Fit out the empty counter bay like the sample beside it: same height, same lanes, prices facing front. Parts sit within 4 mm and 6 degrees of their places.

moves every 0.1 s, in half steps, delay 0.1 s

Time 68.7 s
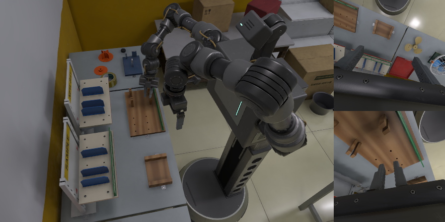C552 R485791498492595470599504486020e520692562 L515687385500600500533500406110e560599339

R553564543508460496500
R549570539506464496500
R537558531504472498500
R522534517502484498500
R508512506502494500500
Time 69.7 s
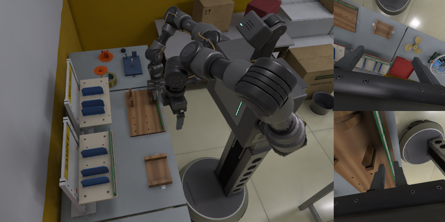C552 R497807509505597475598500520020e521697562 L515687385500600500533500406110e560599339

R502558488
R504570486e479546474
R502558488500500500500
R500532494
R502514496
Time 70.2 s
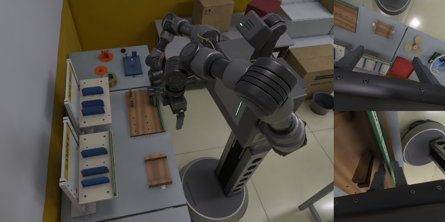C552 R497819506505597475598500520020e518705557 L515687385500600500533500406110e560598339

R500502500500500500500
hold
R500498500
R500498500500500500480
hold
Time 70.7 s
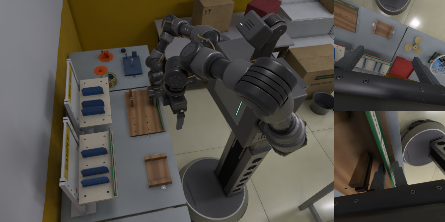C552 R498819506505597475598500520020e518706557 L515687385500600500533500406110e560598339

hold
hold
R500498500
R500484500
R500464500
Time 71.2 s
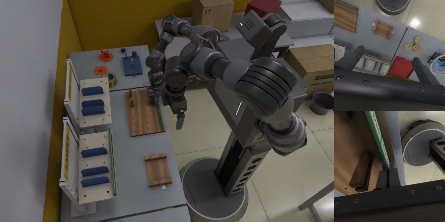C552 R498819506505597475598500520003e518705558 L515687385500600500533500406110e560598339

R500444500
R500428500
R498412498
R492400496
R468406493
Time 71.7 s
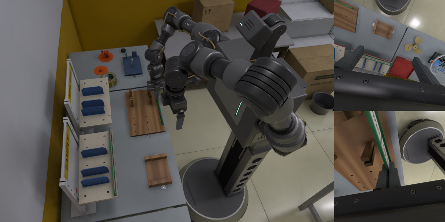C552 R497801506505597475598500520003e521694562 L515687385500600500533500406110e560598339

R438422487
R409442480
R393456477500500500500
R385464475
R387466475
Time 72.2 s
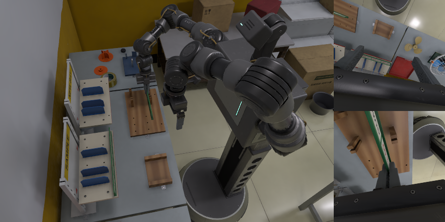C552 R479787503505597475598500520003e516693560 L515687385500600500533500406110e560598339

R387466475
R389466475500500502500
R387464475e428496436
R389466475e424476430
R389468477e420460422
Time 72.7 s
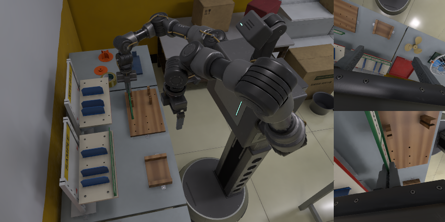C552 R450779496505596474598500520003e497695543 L515687385500600500533500406110e560599339

R393472479e428466416
R406482480e438474415
R424494484
R438506487
R448508489e466496429
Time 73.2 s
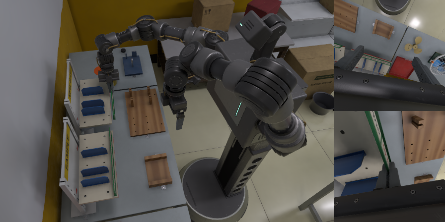C552 R430775492505597474598500520003e484690527 L515687385500600500533500406110e560599339

R468506493e477496453
R486500498e490494480
hold
hold
R502500500
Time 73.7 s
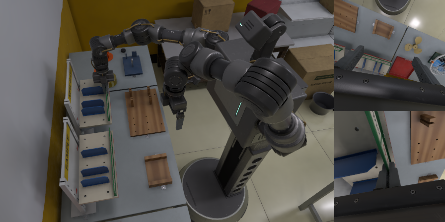C552 R424776491504597475598501520003e479689517 L515687385500600500533500406110e560599339

hold
hold
R500500498
R502500498
hold
